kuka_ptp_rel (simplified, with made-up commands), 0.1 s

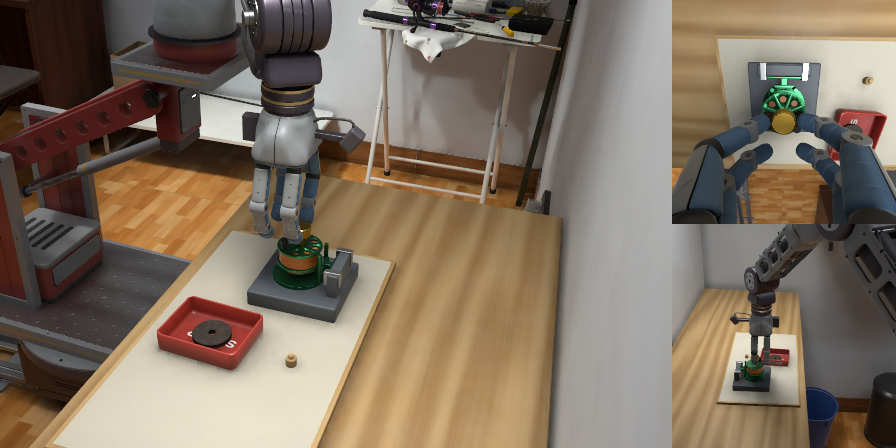R joints 51 47 87 0 46 34, 663 -496 108, 0 0 -100, 9 -100 0, 28, tips 18 -22 147, 18 22 147, -18 21 146, -18 -21 147. Torso joints 450. Base. Camera 964 -1209 561, -27 82 -51, 94 34 4

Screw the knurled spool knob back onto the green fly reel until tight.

PTP_REL {A1 0.04, A2 0.41, A3 -0.92, A4 0.03, A5 0.47, A6 -12.96}
GRIP(27.5)
